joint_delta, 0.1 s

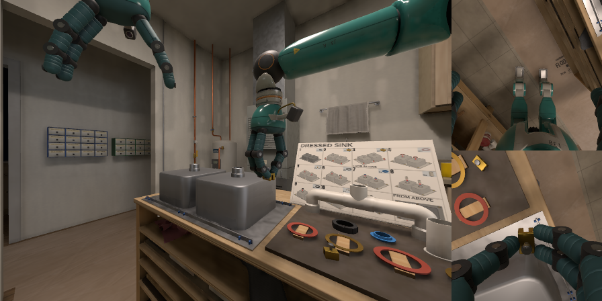R joints 114 66 -91 92 -70 85 124, 507 -215 183, 0 1 -100, -24 97 1, 13, tips 0 -15 145, 12 14 146, -12 14 146. L joints 122 46 -66 77 -69 110 -26, 468 71 349, 0 0 -100, 0 -100 0, 126, tips 0 75 145, 12 -74 147, -12 -74 147. Torso joints 468. Base. Head -16 0. Camera 194 -25 230, 96 -27 0, -27 -96 0

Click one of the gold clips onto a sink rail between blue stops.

R500499500500500499500487t500505498i500497499m500497499 L500500500499500501499500 B495469551
